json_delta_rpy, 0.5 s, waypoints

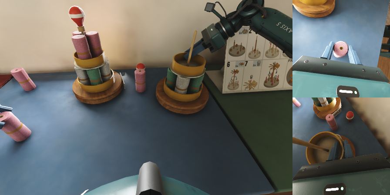R 599 -149 169, 13 70 -71, 98 -17 1, 18. L 337 418 98, 24 -67 -70, -94 -34 0, 45. Base. Head 1 43. Camera 112 1 394, 73 2 -68, 2 -100 0

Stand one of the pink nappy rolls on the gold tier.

{"right": {"position": {"x": -7.2, "y": -23.3, "z": 39.6}, "rotation": {"roll": 0.0, "pitch": 0.1, "yaw": -7.5}}, "left": {"position": {"x": 14.9, "y": -40.0, "z": 59.1}, "rotation": {"roll": 0.3, "pitch": 0.2, "yaw": -0.8}, "grip": 0.37}, "base": {"forward": -0.1, "left": 0.2, "turn_left": 0.0}}
